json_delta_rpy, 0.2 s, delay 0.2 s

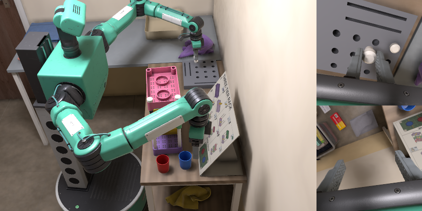R 635 -395 339, -1 0 -100, 6 100 -1, 88. L 573 479 121, 0 0 -100, -19 98 0, 23. Base. Camera 677 -1195 1269, -15 72 -67, 99 15 -7

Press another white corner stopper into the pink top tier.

{"left": {"position": {"x": -5.9, "y": -35.8, "z": 28.7}, "grip": 0.00}}
